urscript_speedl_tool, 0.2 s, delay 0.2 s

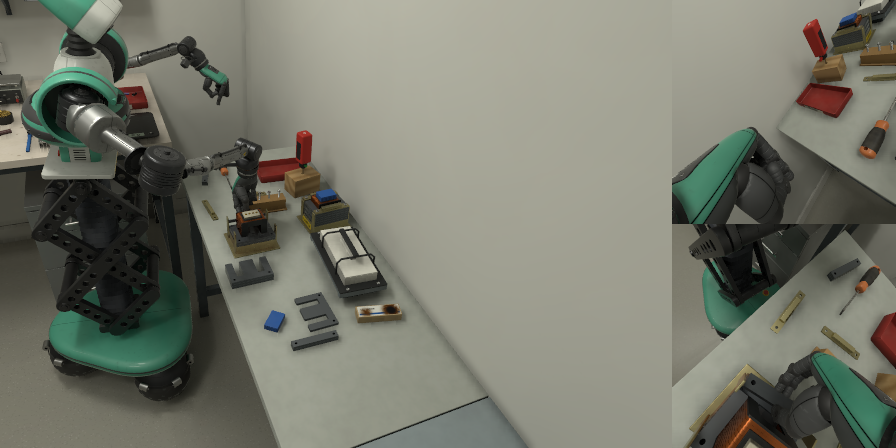R -204 944 1293, 25 84 -48, -43 54 73, 14, tips 16 32 124, 23 61 125, 7 61 125, -10 43 56, -22 41 51. L -377 810 1823, 0 100 1, -100 0 3, 0, tips 21 -44 81, 18 -47 124, 6 -44 75, -10 -40 66, -22 -39 59. Base. Camera 1005, 5 59 80, 100 -8 0

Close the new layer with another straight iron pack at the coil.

speedl(in_tool([-0.005, 0.002, 0.027, 0.00, 0.07, 0.11]), a=5) # right
rq_move(255) # right
set_thumb([0.000, 0.000, 0.000]) # right
set_index([0.000, 0.000, 0.000]) # right
set_middle([0.000, 0.000, 0.000]) # right
set_ring([0.000, 0.000, 0.000]) # right
set_little([0.000, 0.000, 0.000]) # right
speedl(in_tool([0.000, 0.000, 0.000, 0.00, 0.00, 0.00]), a=5) # left
rq_move(255) # left
set_thumb([0.000, 0.000, 0.000]) # left
set_index([0.000, 0.000, 0.000]) # left
set_middle([0.000, 0.000, 0.000]) # left
set_ring([0.000, 0.000, 0.000]) # left
set_little([0.000, 0.000, 0.000]) # left
set_base([0.000, 0.000, 0.00])
